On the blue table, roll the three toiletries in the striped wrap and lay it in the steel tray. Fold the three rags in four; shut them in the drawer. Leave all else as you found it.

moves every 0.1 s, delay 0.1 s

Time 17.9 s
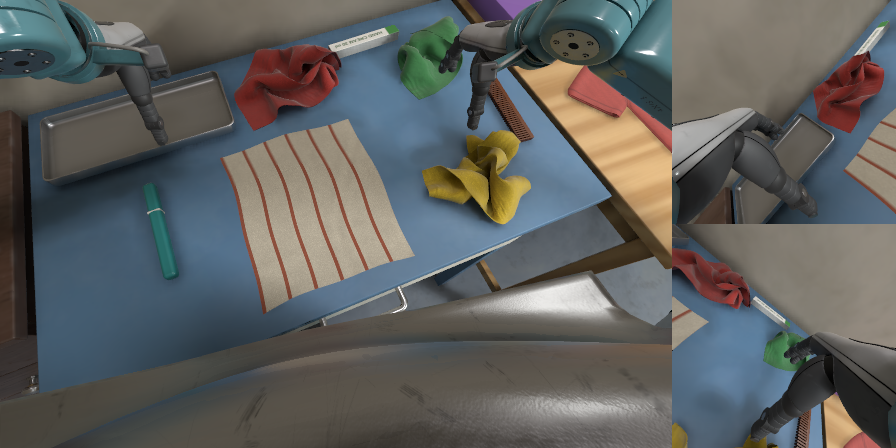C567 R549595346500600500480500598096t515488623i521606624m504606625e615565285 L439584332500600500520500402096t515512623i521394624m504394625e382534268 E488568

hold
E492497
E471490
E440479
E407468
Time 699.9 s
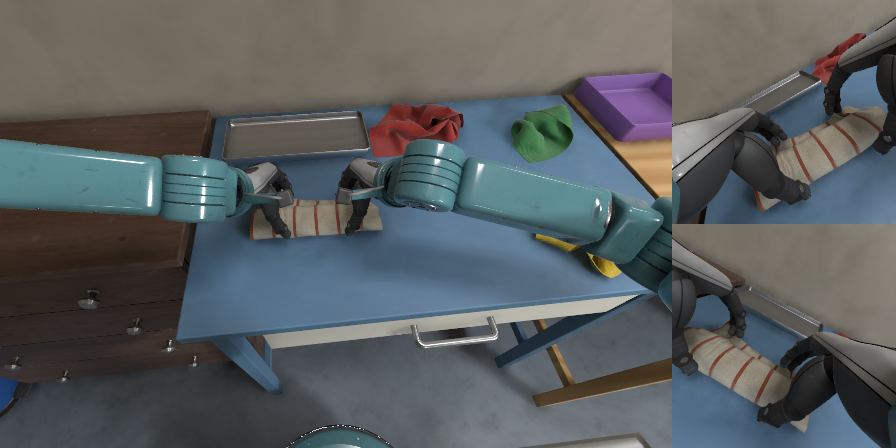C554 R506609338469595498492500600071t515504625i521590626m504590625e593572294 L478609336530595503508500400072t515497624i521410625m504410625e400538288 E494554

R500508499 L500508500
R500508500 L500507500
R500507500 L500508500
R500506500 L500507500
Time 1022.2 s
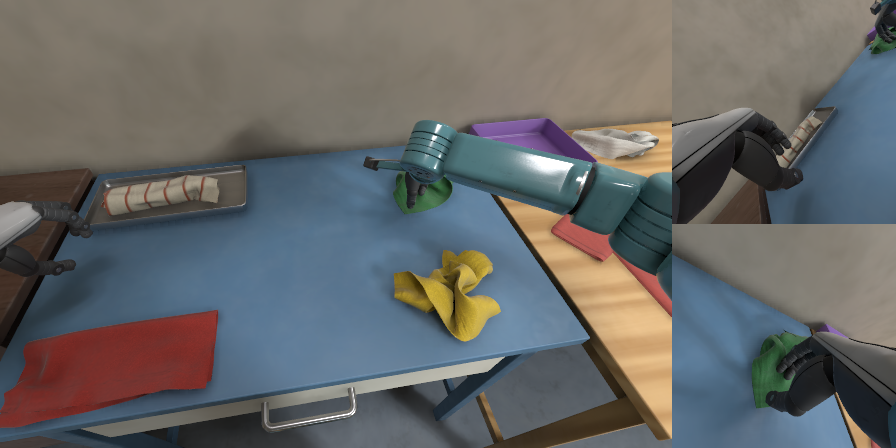C548 R542615372501600503542497591031t515524624i521570625m504570625e589561303 L405591320508591541482542411033t515478625i521430625m504429625e365540216 E491549

hold
hold
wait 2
R500502500
R500504500501500500500
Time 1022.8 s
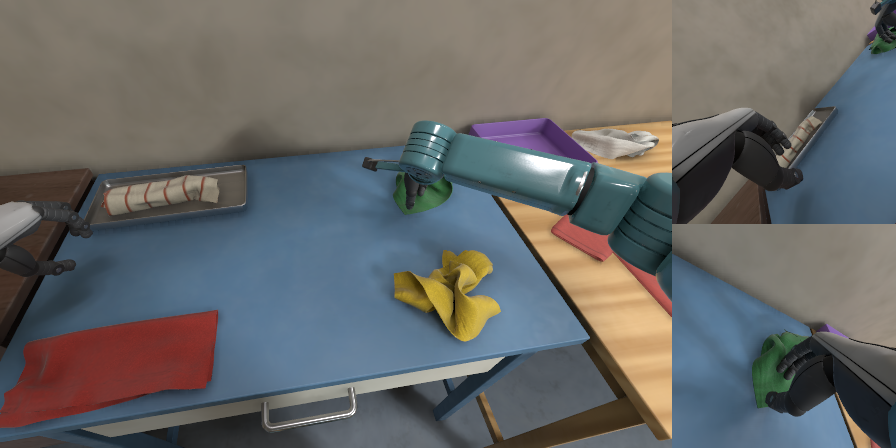C548 R542615372502600503542497591032t515523624i521571625m504570625e589561303 L405591320508591541482542411033t515478625i521430625m504429625e365540216 E491549

R499506499
R499507499
R499506499
R500505500501500499500
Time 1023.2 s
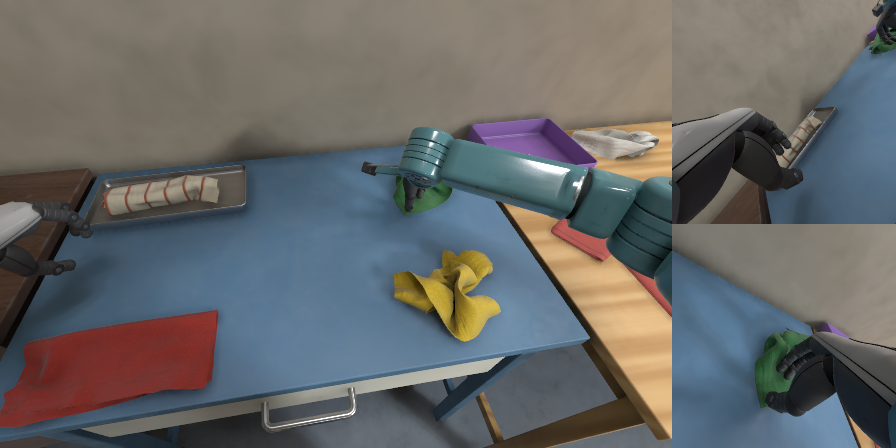C548 R541618372502600504542496591032t515523624i521571625m504570625e589562303 L405591320508591541482542411033t515478625i521430625m504429625e365540216 E491549

Rt500500501
hold
hold
hold
Rt501499500
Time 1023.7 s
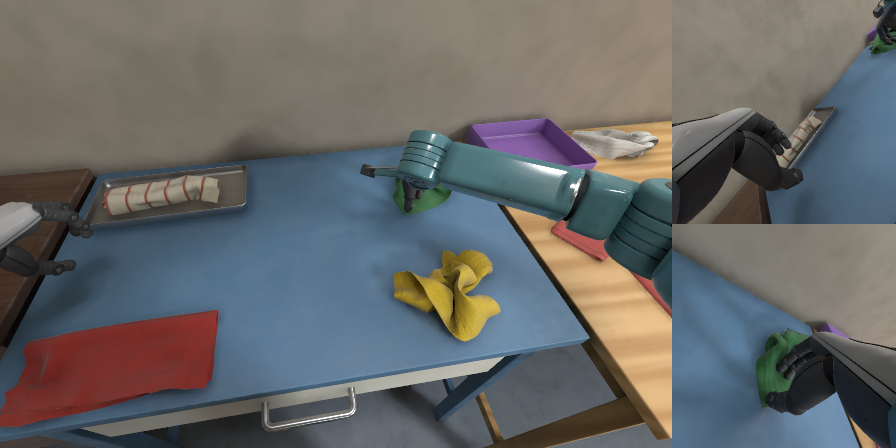C548 R541618372502600505542495591031t515524624i521571625m504570625e588562303 L405591321508591541482542411033t515478625i521430625m504429625e365540216 E491549

hold
Rt501503500i500497500m500497500
R501505500t501505500i500495500m500495500
Rm500495500
Rt500505500i500495500m500495500
Rt500504500i500495500m500495500
Rt500504500i500495500m500495500
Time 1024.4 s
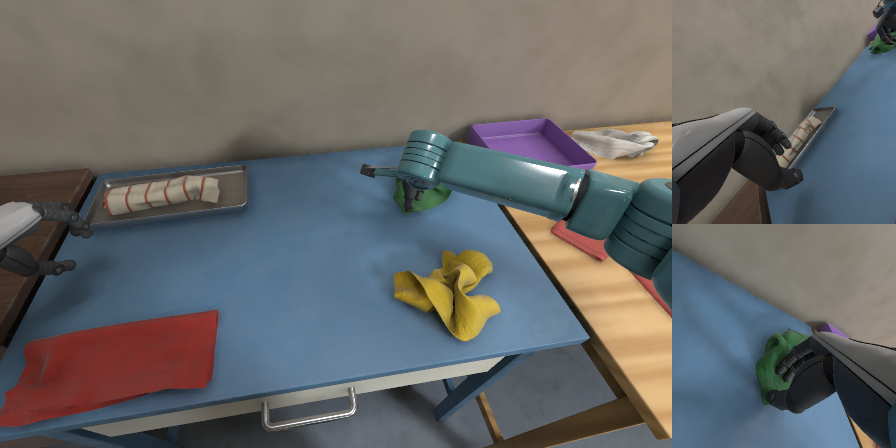C548 R541618372502600505542495591023t515527624i521565625m504564626e588562303 L405591321508591541482542411033t515478625i521430625m504429625e365540216 E491549

Rt501505500i500495500m500494500
Ri500495500m500494500
Rt500505500i500494500m500494500
Rt500505500i500494500m500494500
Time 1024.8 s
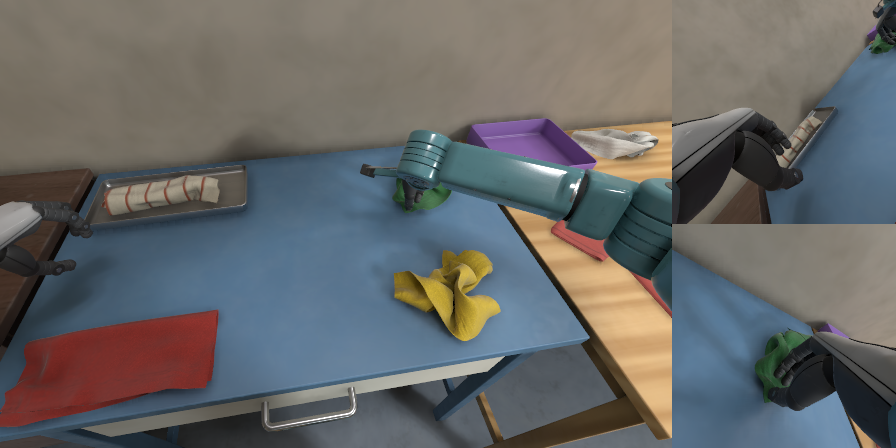C548 R541618372502600505542495591012t515531624i521559626m504557626e588562303 L405591321508591541482542411033t515478625i521430625m504429625e365540216 E491549

Rt500505500i500494500m500494500
Rt500506500i500494500m500494500
Rt500506500i500493499m500494500
Rt500506499m500496499
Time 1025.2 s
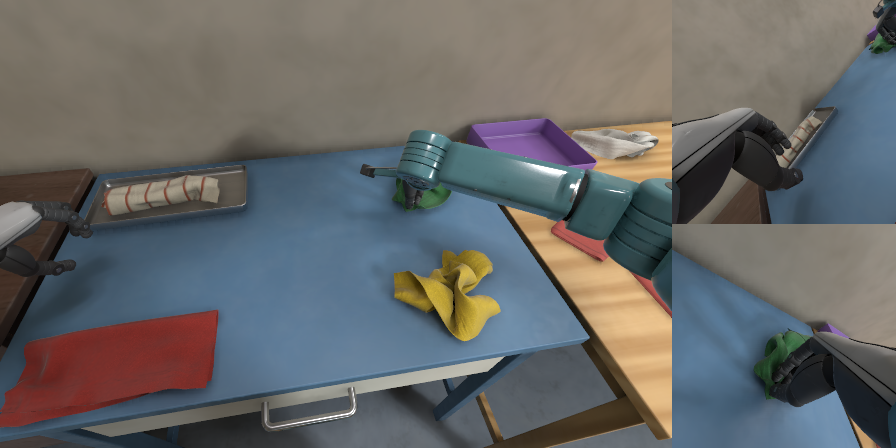C548 R541618372502600505542495591001t515535625i522552626m504550626e588562303 L405591321508591541482542411033t515478625i521430625m504429625e365540216 E491549

Rt501507498i499495498m500496498
Rt501514496i498492497m501494497
Rt502519494i498490496m501492496
Rt502520494i499490496
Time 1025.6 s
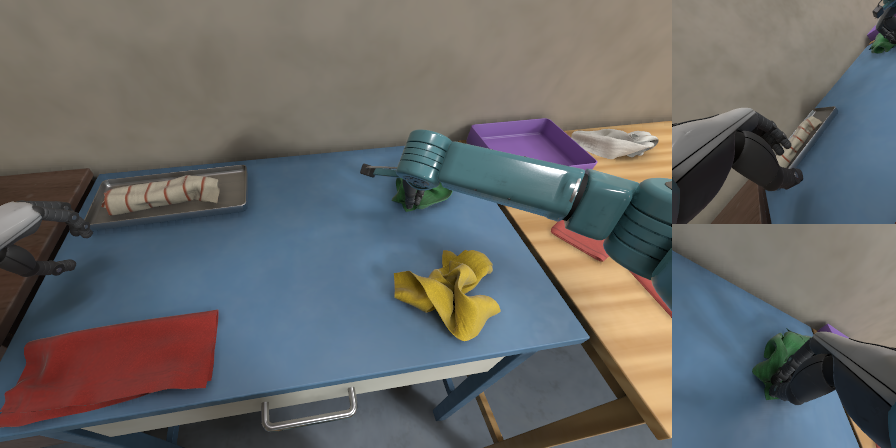C548 R541618372502600505542495591000t515535625i521548625m503549627e588562303 L405591321508591541482542411033t515478625i521430625m504429625e365540216 E491549

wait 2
R501506501t501519493
R501505501
R501505501
R502505501
hold
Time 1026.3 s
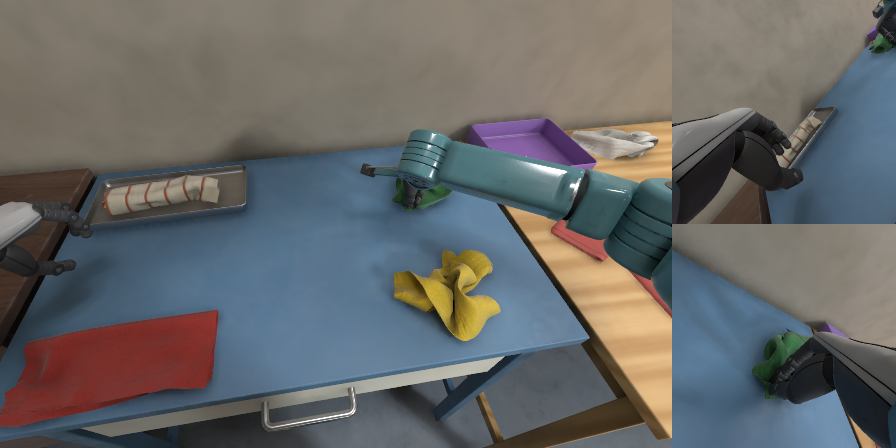C548 R541618373502600505542495591000t516536625i522547625m503549626e588562303 L405591321508591541482542411033t515478625i521430625m504429625e365540216 E491549

R502505501
hold
R502505502
hold
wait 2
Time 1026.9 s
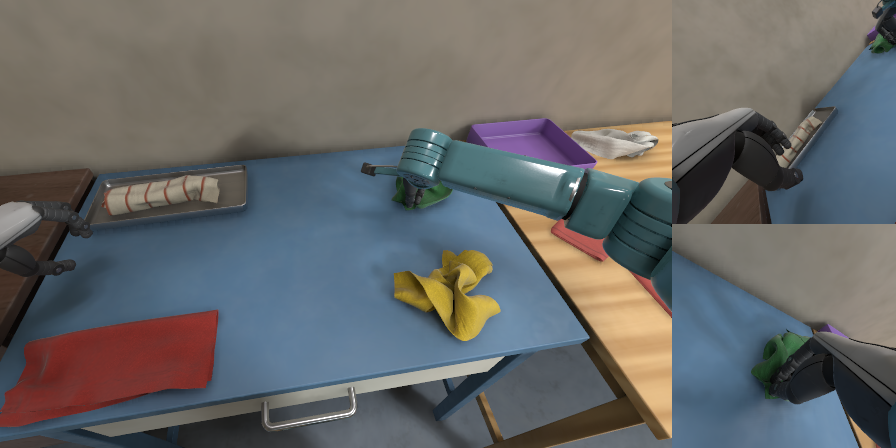C548 R542618373502600505542495591000t516536625i522547625m503548626e588562303 L405591321508591541482542411033t515478625i521430625m504429625e365540216 E491549

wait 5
R501501500 L501498501501500500500t500497499
R501496500500499500500 L502496502t501492499i500503500m500501500
R500488500500498500500 L504493502502500499500t500497499i500501500m501500500
R499481499501497499500 L505490502503500499500t500494499i500503500m500502500
R497477498502497499500 L505489503504500499500t500503500i500499500m500501500
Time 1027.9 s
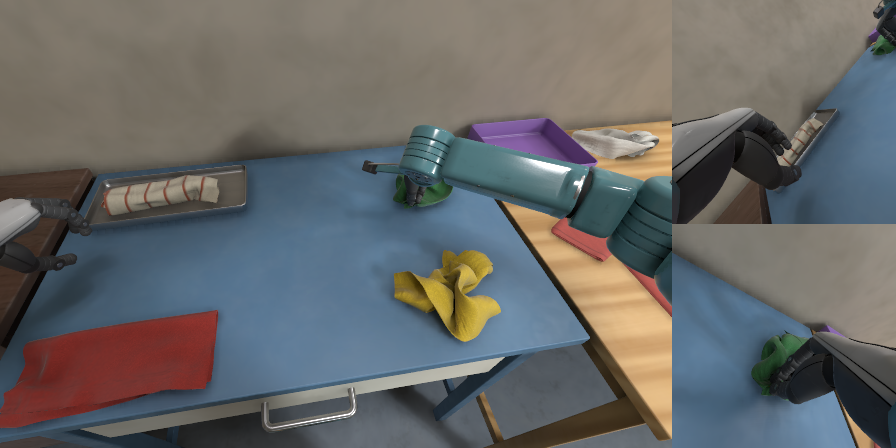C548 R542615373502600505541495591000t515537625i522547625m504546625e589561303 L406589321509590542482543412027t516473624i521431625m504430625e365540216 E491549

R496474499503497499500 L506489504506500499500i500499500
R492468499504495499500 L509487505509499499500t500504501
R488462499506493499500e503483503 L512486506512499498500
R486458499508492498500 L513485507514499498500
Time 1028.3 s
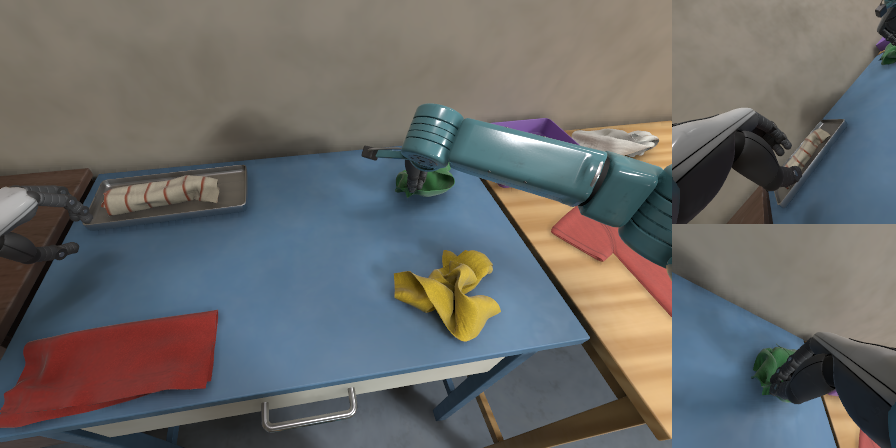C548 R540604372503600509535490593000t515537625i522547625m504546625e591557303 L409584323510586550483551416029t515475624i521431625m504431625e365540216 E491549

R486458499508492498500 L514485507515498498500
R486458499508492498500 L513485507515498498500
R486458499508492499500 L514484508515498497500
R485458499508492499500e499483503 L513484508515498497500
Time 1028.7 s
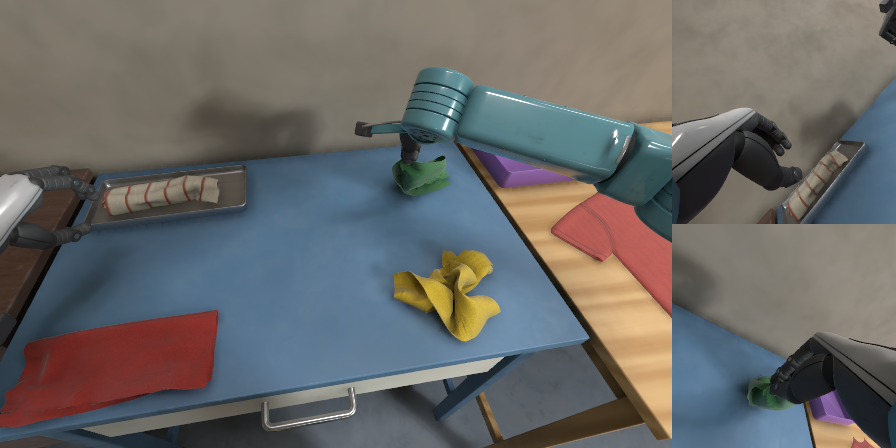C548 R534586373504598521524478595000t515537625i522547625m504546625e591551305 L414577326511573567487568428030t515476624i521431625m504431625e365541219 E491549

R485457500508493498500e497481504 L514484508515498498500
R485457499508492498500e497482503 L514484507514498498500
R485458499508492499500e498484502 L514485508514499498500
R485458500508492499500e495484503 L514485509515499498500
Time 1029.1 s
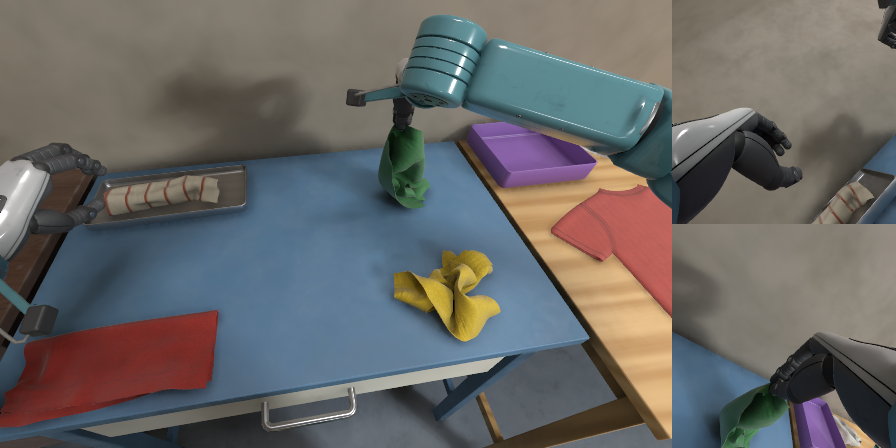C548 R528568373504594533512467594000t515537625i522547625m504546625e590543306 L420569330511557582492582444030t515476624i521431625m504431625e365544225 E491549

R483460500508492499500e494484503 L514487510514498498500
R481461501508493500500 L514488511513499498500
R480461501508493501500 L514490512513500498500
R478462502508492502500 L514491513512500499500
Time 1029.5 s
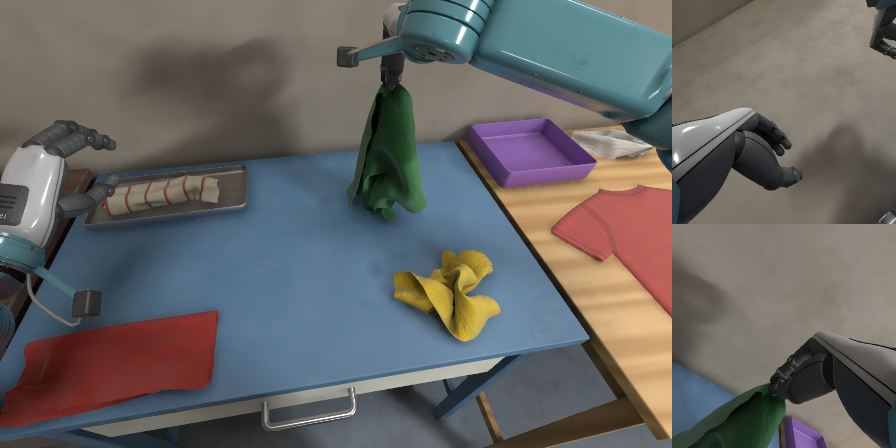C548 R520550373500590544501456590000t515537625i522547625m504546625e588537307 L426563335511539592495592462030t515476624i521431625m504431625e367549234 E491549

R477462503508492502500 L515491514512500499500
R478462503507493501500e488484503 L515491514512500498500e511512526
R478462502508493501500e488483502 L515492514512500498500e512511526
R478462502508492502500e487485502 L515491514512500499500
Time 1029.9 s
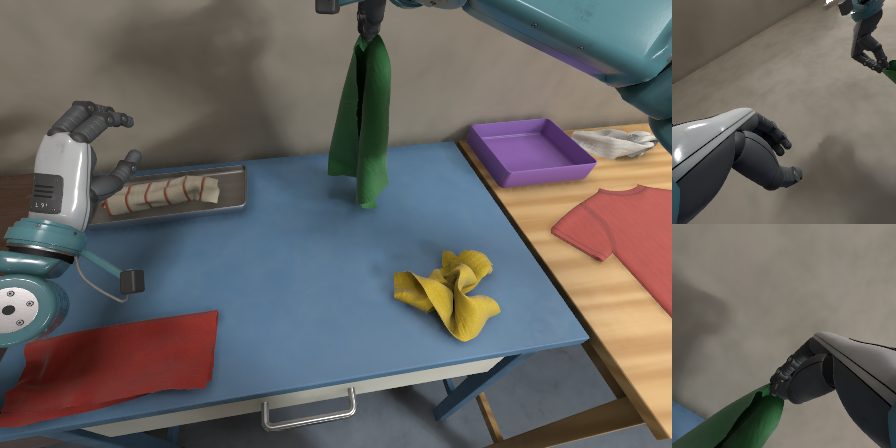C548 R511534375493584553493446584000t515537625i522547624m504546625e583531309 L432558341512521597498598479030t515476624i521431625m504431625e371555244 E491549

R477462502508492502500e486487502 L515492514512500499500
R477463503508492502500e487486501 L514491515512500499500
R478463503508492502500 L514491515512500499500
R478462502508492502500 L515491515512500498500
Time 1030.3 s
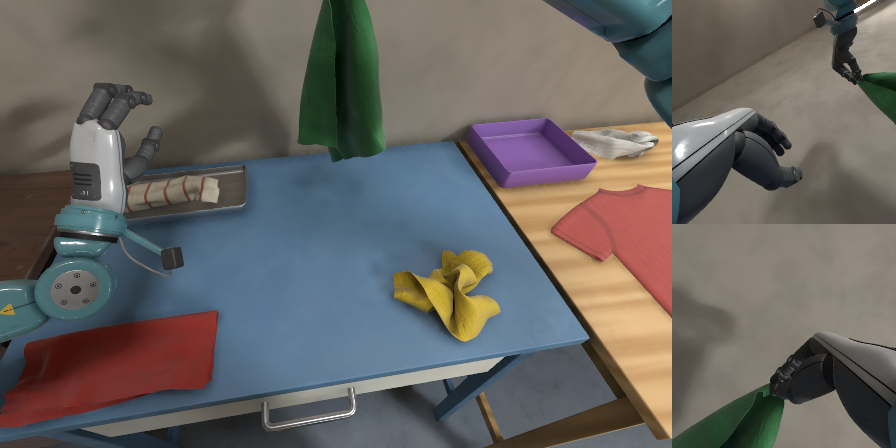C548 R500517376485577561485437576000t515537625i522546624m504546625e577524309 L439553347512503599500600497030t515476624i521431625m504431625e377560254 E491549

R478462502508493502500 L515491514512500498500
R478462503508493502500 L514491514512500499500
R478464503508493501500 L514492514512500499500
R482470502506494501500 L512493512510500499500
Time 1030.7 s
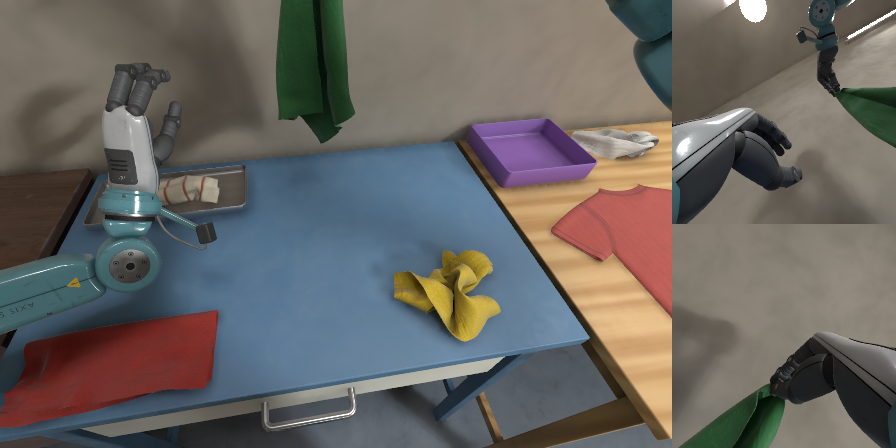C548 R491501377476570567479428567000t515537625i522546624m504546625e570519310 L445549353512485598502599515030t515476624i521431625m504431625e385565264 E491549

R487479501504495501500 L509495509507500499500
R494488501503497501500 L504497504
hold
R500500500 L500500500
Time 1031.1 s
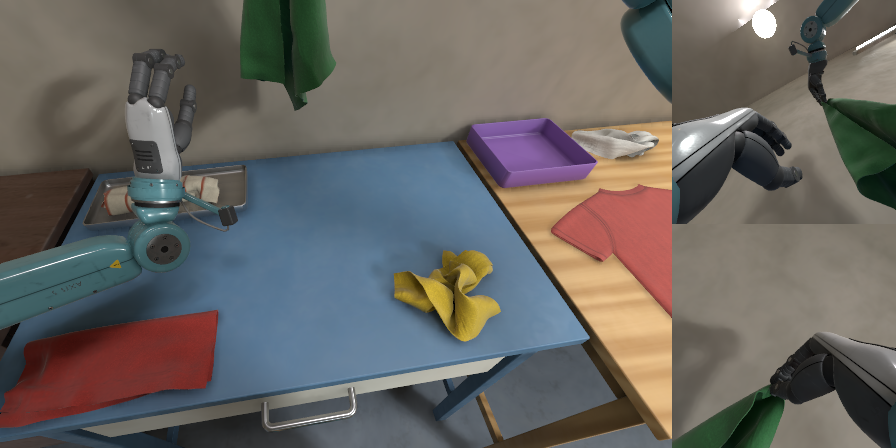C548 R485491378471565570475424560000t514537625i522546624m504546625e565515309 L449546357512474596503597526030t515476624i521431625m504431625e392567270 E491549

hold
hold
hold
hold
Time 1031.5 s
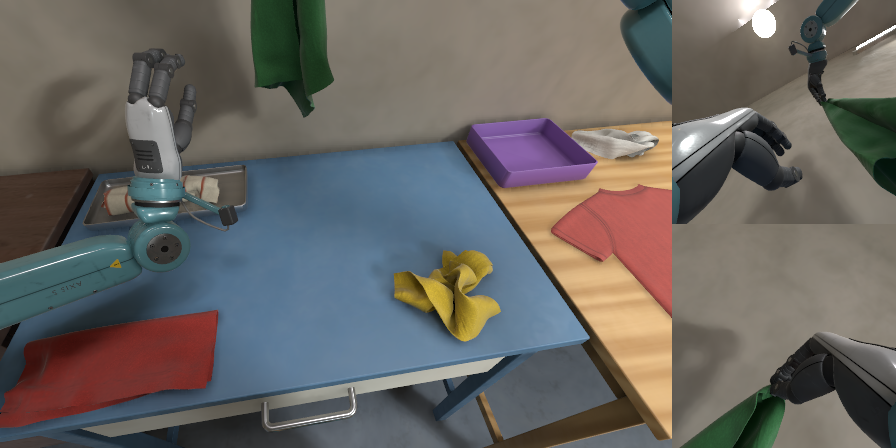C548 R485491378470565570475424560000t514537625i522546624m504546625e565516309 L449546357512474596503597525030t515476624i521431625m504431625e392567270 E491549

hold
hold
L499500499
hold
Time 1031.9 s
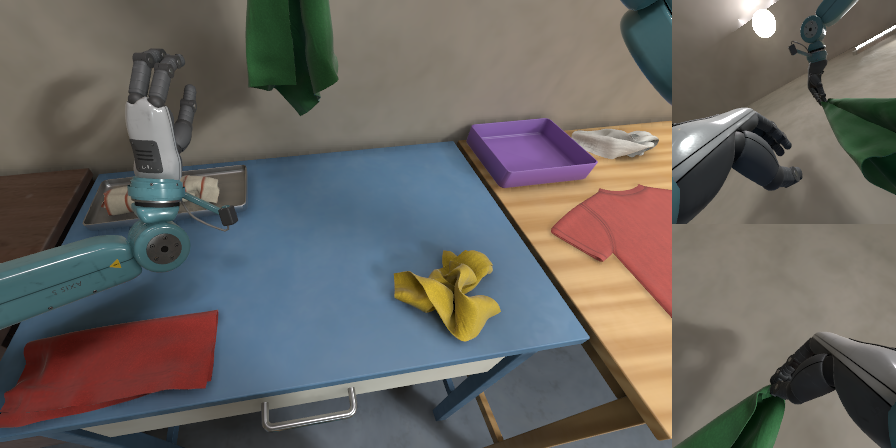C548 R485491378470565570475424560000t514537625i522546624m504546625e565516309 L449546357512475596503597525030t515476624i521431625m504431625e392567270 E491549

L500500499
hold
hold
hold
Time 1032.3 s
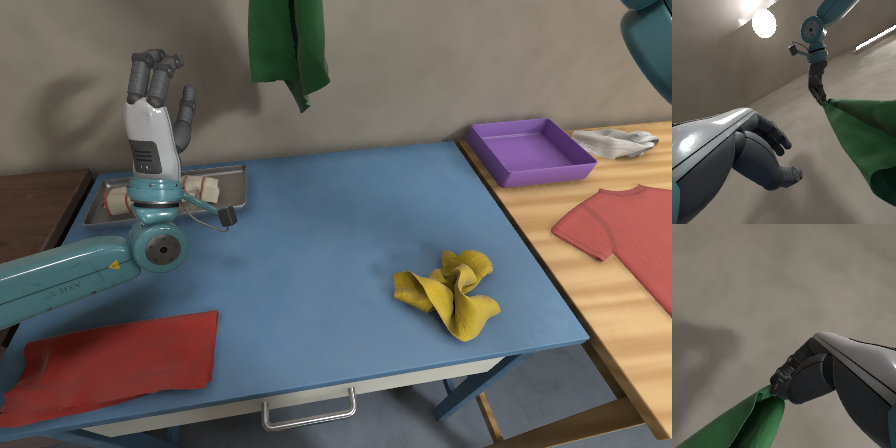C548 R485491378470565570475424560000t514537625i522546624m504546625e565516309 L449546356512475596503597525030t515476624i521431625m504431625e391567269 E491549

hold
E504488
E512461
E521430
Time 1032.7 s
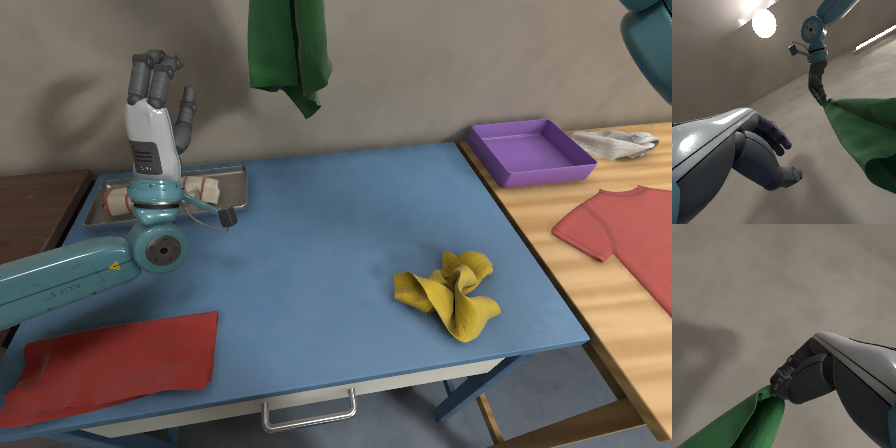C548 R485491378471565570475424560000t514537625i522546624m504546625e565516309 L449546356512475596503597525030t515476624i521431625m504431625e391567270 E492548

E528408
E529406
E523426
hold
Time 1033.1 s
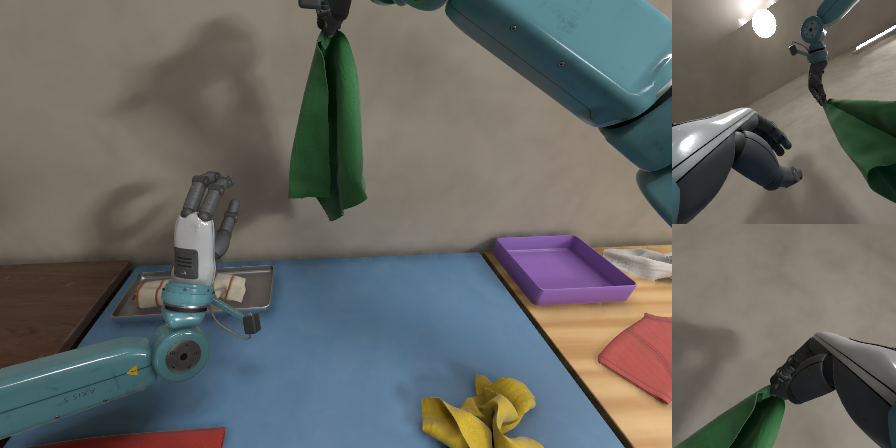C528 R501498375478565573482424562000t514537625i522546624m504546625e573523298 L462553358522475594506597525030t515476624i521431625m504431625e396574277 E497529

hold
hold
hold
hold
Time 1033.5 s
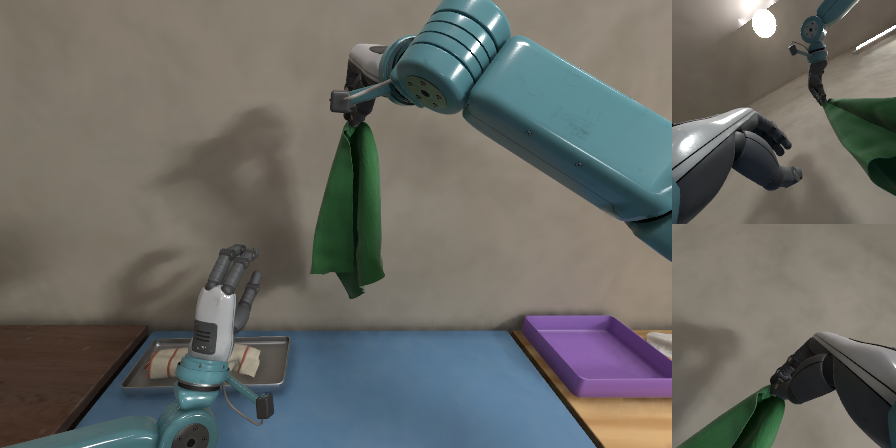C520 R507501375482565574485424563000t514537625i522546624m504546625e576526294 L469557358527475593507597524030t515476624i521431625m504431625e398577282 E500520

hold
hold
hold
hold
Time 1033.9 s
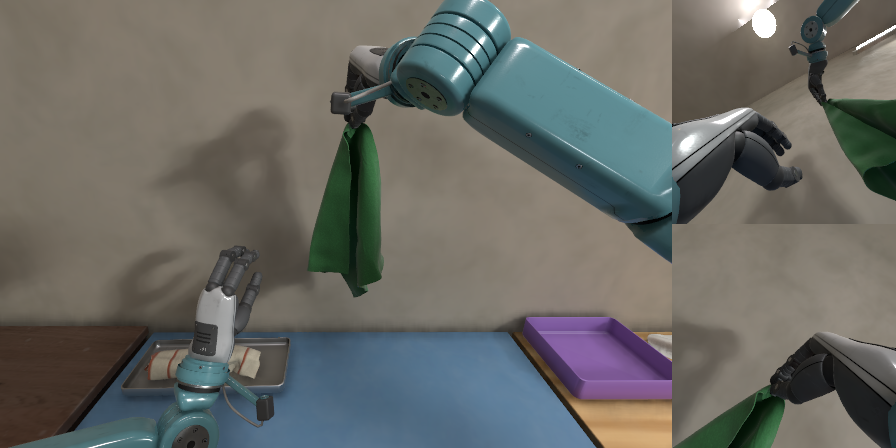C520 R508501375482565574485424563000t514537625i522546624m504546625e576526294 L469557358527475593507597524030t515476624i521431625m504431625e398577282 E500520

hold
hold
hold
hold
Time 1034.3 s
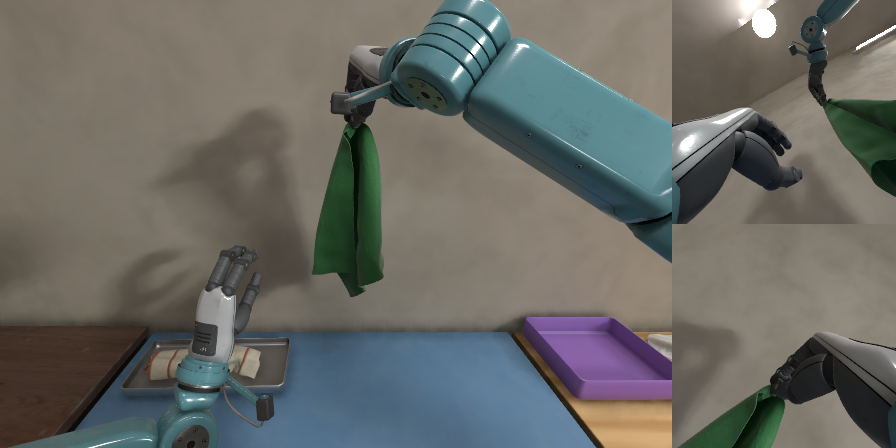C520 R508501375482565574485424563000t514537625i522546624m504546625e576526294 L469557358527475593507597524030t515476624i521431625m504431625e398577282 E500520

hold
hold
hold
hold
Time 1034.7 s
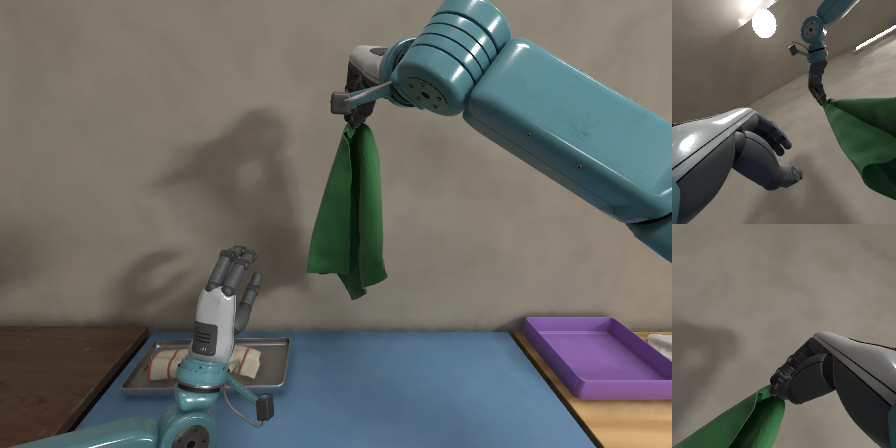C520 R508501375482565574485424563000t514537625i522546624m504546625e576526294 L469557358527475593507597524030t515476624i521431625m504431625e398577282 E500520

hold
hold
hold
hold
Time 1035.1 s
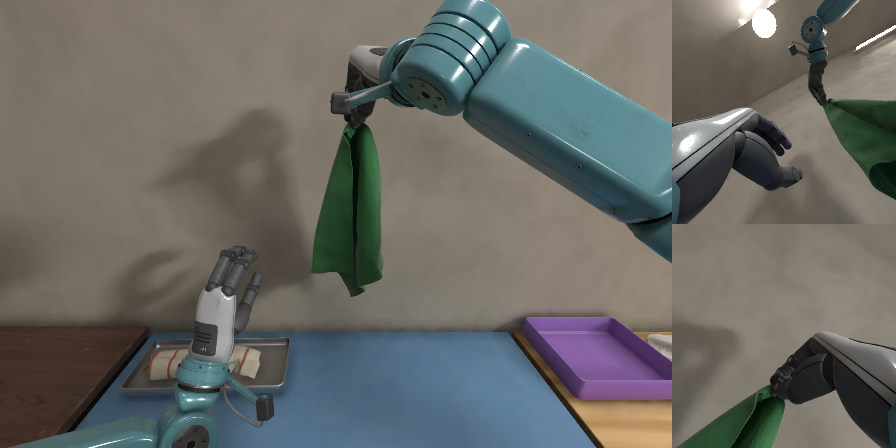C520 R508501375482565574485424563000t514537625i522546624m504546625e576526294 L469557358527475593507597524030t515476624i521431625m504431625e398577282 E500520

hold
hold
hold
hold
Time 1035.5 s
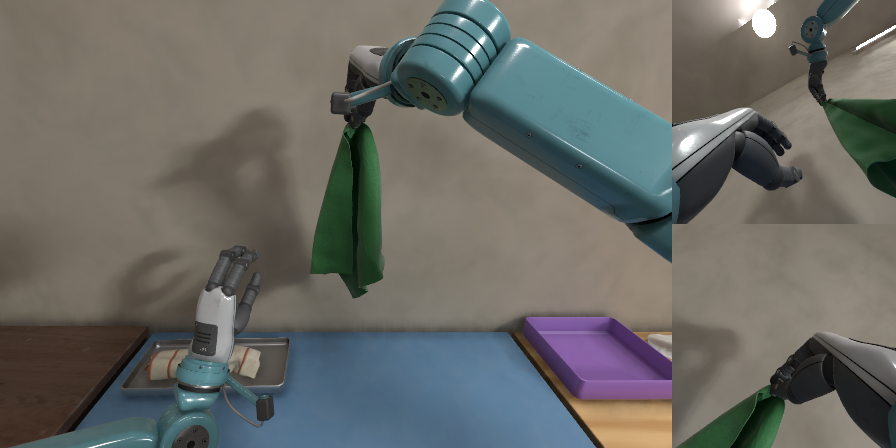C520 R508501375482565574485424563000t514537625i522546624m504546625e576526294 L469557358527475593507597524030t515476624i521431625m504431625e398577282 E500520

hold
hold
hold
hold
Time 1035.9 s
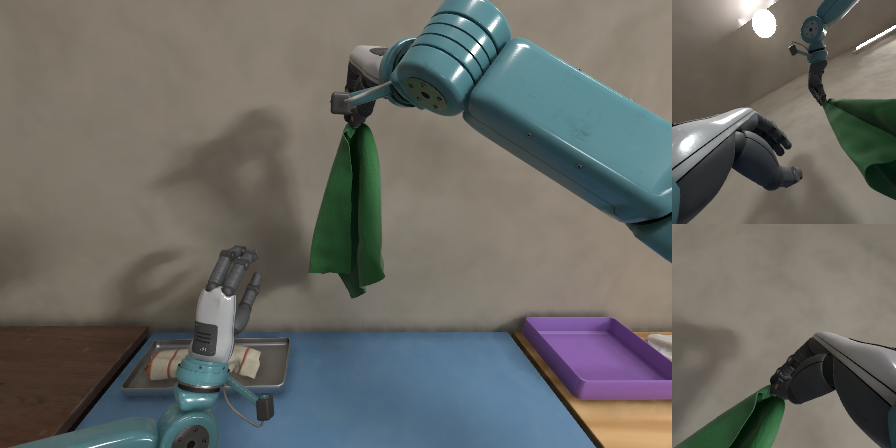C520 R508501375482565574485424563000t514537625i522546624m504546625e576526294 L469557358527475593507597524030t515476624i521431625m504431625e398577282 E500520

hold
hold
L509502499501499500500t500505500i500496500m500495500
L519505499502498500500t500507500i500493500m500493500e517505509
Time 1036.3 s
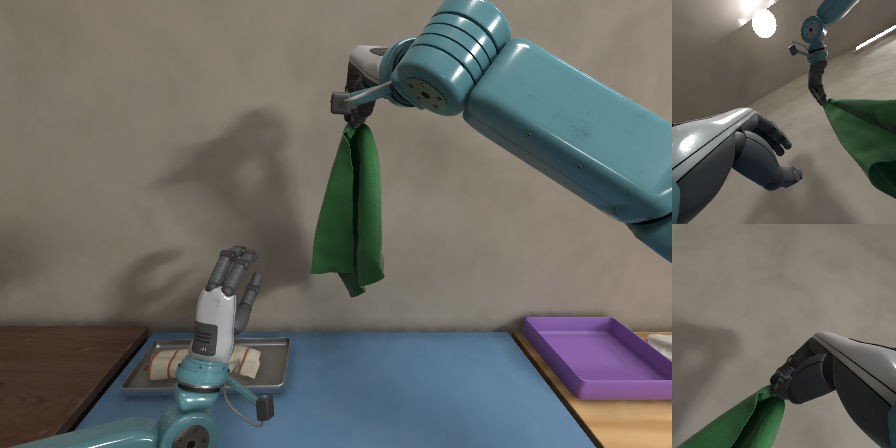C520 R508501375482565574485424563000t514537625i522546624m504546625e576526294 L469557358527475593507597524030t515476624i521431625m504431625e398577282 E500520

L532508498502498499500e527509513
Re502497499 L540509498503497499500e536513513
L542510499503497499500e540514512
L540508501503497499500e540511510
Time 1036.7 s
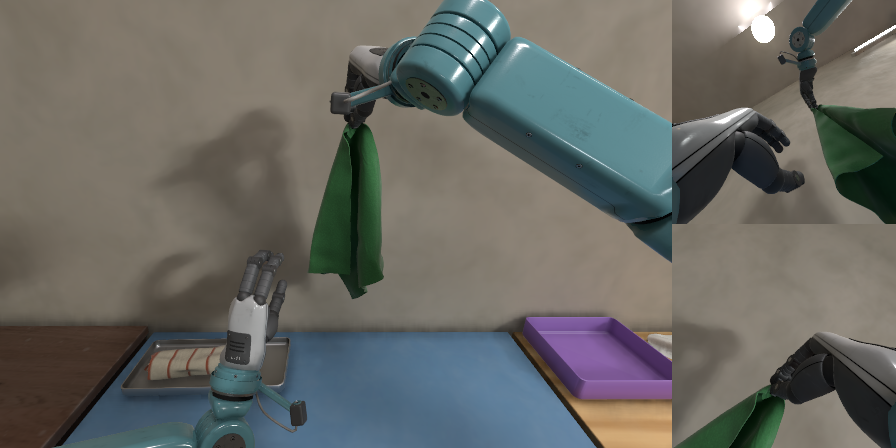C520 R507501375482565574485424563000t514537625i522546624m504546625e577526294 L481560358523471593507596528043t515482624i521424625m504424625e409581286 E500520

L537507504502497500500e539508509
L534505508502498500500
L529503510502498500500
L524502512
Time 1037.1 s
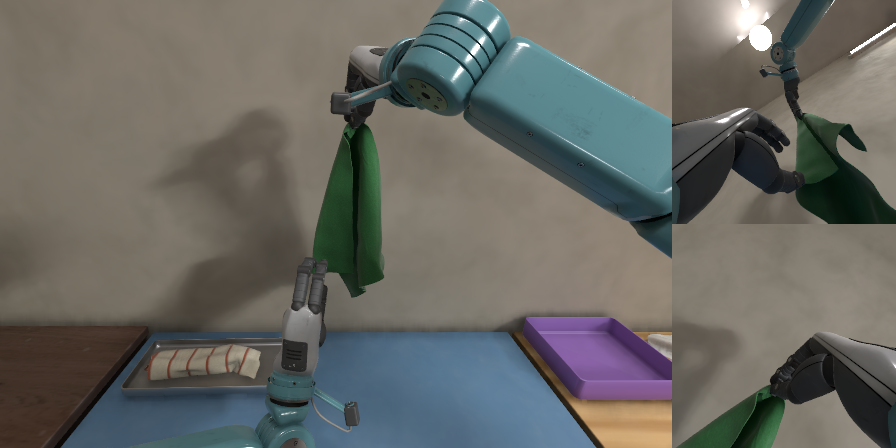C520 R508501375482565574485424563000t514537625i522546624m504546625e577525294 L496562359519467592507594532043t515482624i521424625m504424625e426585290 E500520

L515502515500499500500
L507500518
L502499519
L501499518
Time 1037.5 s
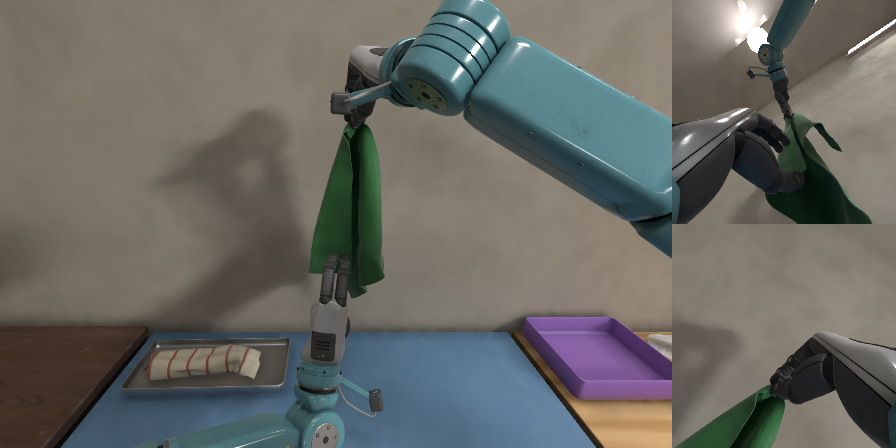C520 R508501375482565574485424563000t514537625i522546624m504546625e577525294 L503563366518466592506594534043t515482624i521424625m504424625e438585291 E500520

L501499512
L501498506
L500498503
hold
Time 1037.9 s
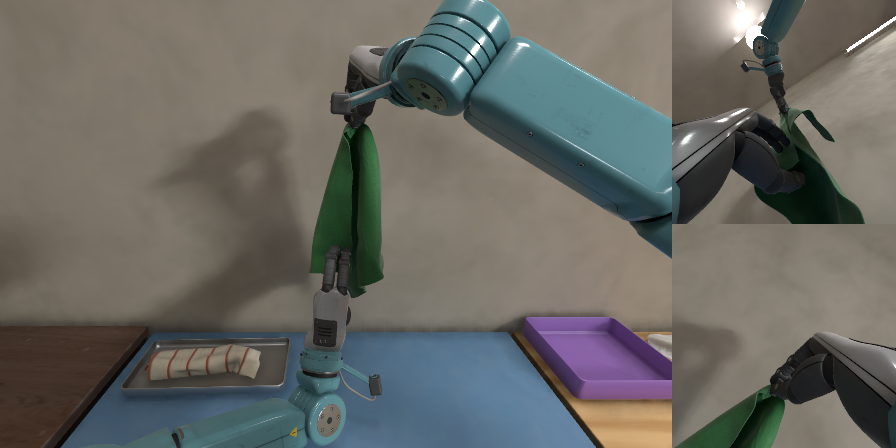C520 R508501375482565574485424563000t514537625i522546624m504546625e577525294 L504562371518466592506594533043t515482624i521424625m504424625e442583292 E500520

hold
hold
hold
hold
L500501501502500499500
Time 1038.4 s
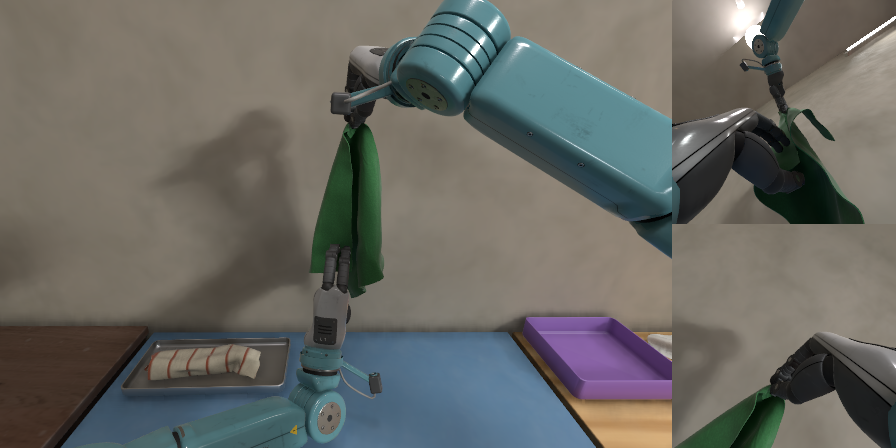C520 R508501375482565574485424563000t514537625i522546624m504546625e577525294 L504562371518466592506594533043t515482624i521424625m504424625e442583292 E500520

L500502501505500499500
L500503502507500499500
L500503503508500498500
L500502503508500498500
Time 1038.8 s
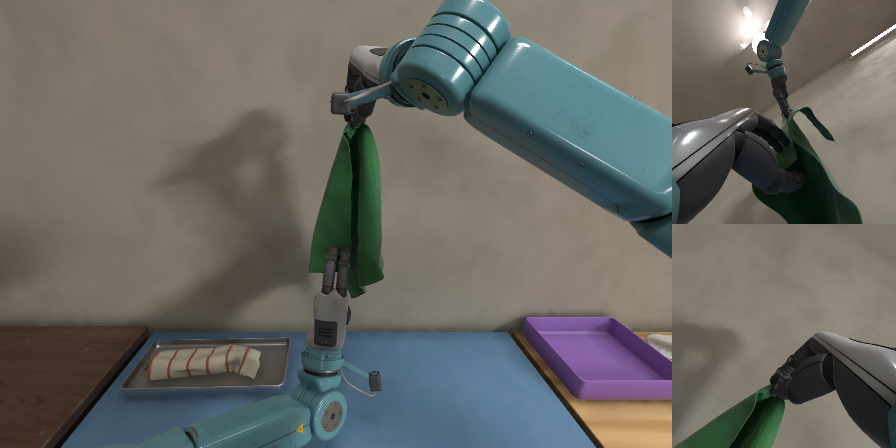C520 R508501375482565574485424563000t514537625i522546624m504546625e577525294 L504563372517459589508591540043t515482624i521424625m504424625e447583292 E500520

L500500502507500499500
L500498501
L500497501
hold
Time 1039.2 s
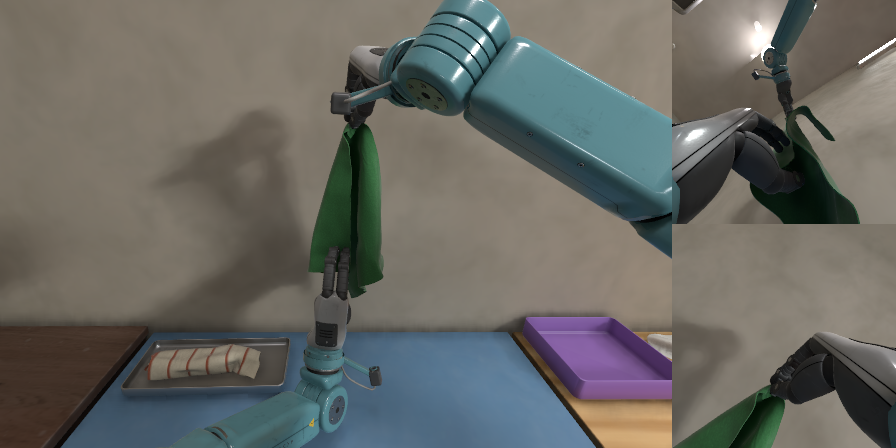C520 R508501375482565574485424563000t514537625i522546624m504546625e577525294 L504562372517452586509588548043t515482624i521424625m504424625e458582290 E500520

hold
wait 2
Lt500495500i500503500m500503500
Lt500494500i500505500m500505500
Lt500494500
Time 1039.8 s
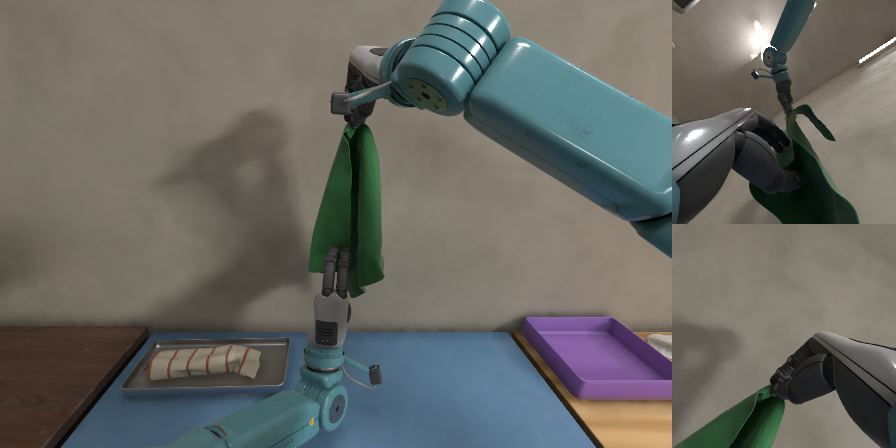C520 R508501375482565574485424563000t514537625i522546624m504546625e577525294 L504562373517452586509588547040t515480625i521425625m504425625e458582290 E500520

Lt500495500i500504500m500504500
Lt500496500i500504500m500504500
Lt500496500i500504500m500504500
Lt500496500i500504500m500504500
